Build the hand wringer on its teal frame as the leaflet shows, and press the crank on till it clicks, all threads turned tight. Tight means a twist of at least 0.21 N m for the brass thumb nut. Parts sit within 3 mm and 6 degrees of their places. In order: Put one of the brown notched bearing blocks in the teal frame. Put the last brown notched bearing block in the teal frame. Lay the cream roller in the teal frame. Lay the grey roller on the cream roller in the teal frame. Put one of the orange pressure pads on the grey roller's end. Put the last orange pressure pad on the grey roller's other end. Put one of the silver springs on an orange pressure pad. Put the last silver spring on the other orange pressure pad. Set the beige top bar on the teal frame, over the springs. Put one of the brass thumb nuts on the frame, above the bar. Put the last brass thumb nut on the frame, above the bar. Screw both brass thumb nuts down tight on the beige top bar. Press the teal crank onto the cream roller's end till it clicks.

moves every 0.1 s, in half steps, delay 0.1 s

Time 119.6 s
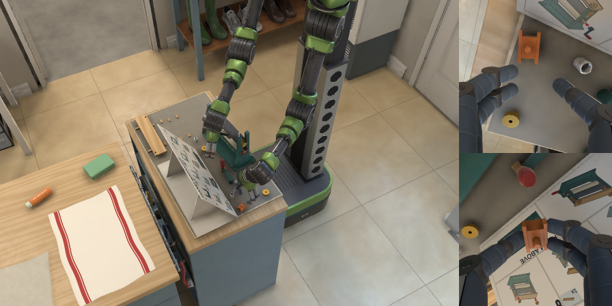C553 R472896550483597482488480403020t500481645i512519646m488519646e508817623 L509915506497600496428501570038t500528646i512473647m488473647e567855571

R525462489495584497500
R526460491497584497500
R526458491497584497500
R528454492499584496500
R530454494499582496500
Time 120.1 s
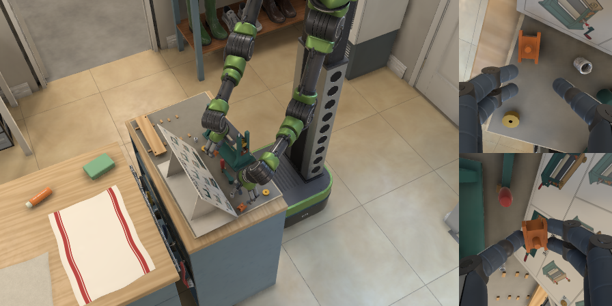C553 R477889546476597492435478427020t500481645i512519646m488519646e506808617 L509915506497600496428501570038t500528646i512473647m488473647e567855571

R530450494501582494500
R531448498501584494500
R533444501501584494500
R537442510504584493500
R540438515504584493500
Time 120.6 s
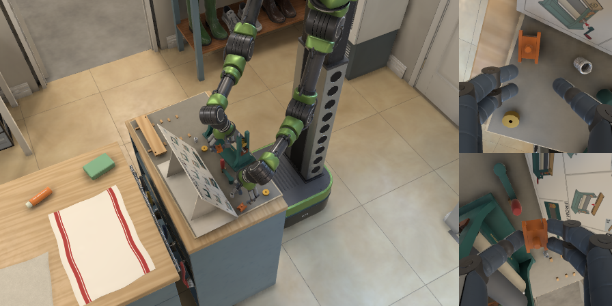C553 R483879544479598506405481477020t500481645i512519646m488519646e507810619 L509915506497600496428501570038t500528646i512473647m488473647e567855571

R542436523504584493500
R547434530502584492500
R554438542502584492500
R561444548502584492500
R567460551502582490500
